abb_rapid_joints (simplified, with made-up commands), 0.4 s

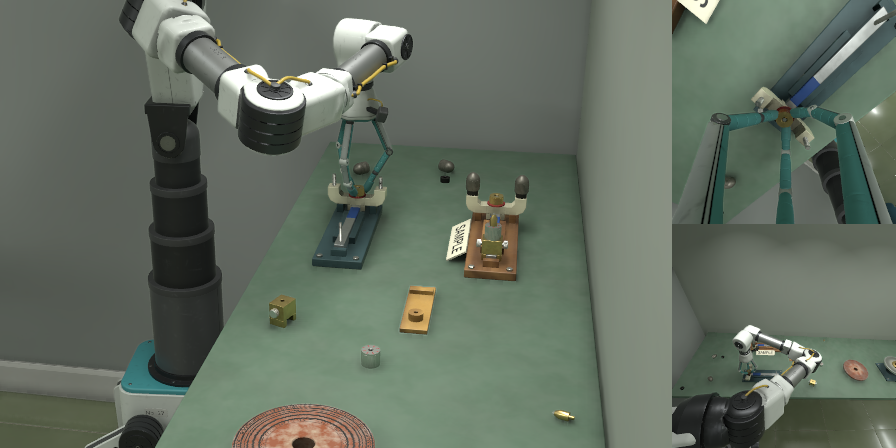R joints 65 51 -69 120 -104 98 58, 393 -152 66, 0 0 -100, -99 -12 0, 18, tips 0 -15 198, 16 7 199, -10 10 198. Torso joints 374. Base. Camera 481 -2004 795, -6 91 -40, 100 7 -1
MoveAbsJ [65.5,51.3,-69.0,120.0,-104.1,98.0,58.2], v10, fine, tool0;
g_MoveTo 18.4;
Set_thumb [0.0,-15.3,198.2];
Set_index [15.8,7.3,198.6];
Set_middle [-10.4,9.6,198.4];
Set_torso [374.0];
Set_base [0.0,0.0,0.0];

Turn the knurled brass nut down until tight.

MoveAbsJ [65.5,51.3,-68.9,120.1,-104.0,98.1,58.7], v10, fine, tool0;
g_MoveTo 18.2;
Set_thumb [1.0,5.7,190.2];
Set_index [-20.0,2.1,183.7];
Set_middle [8.4,-19.0,184.9];
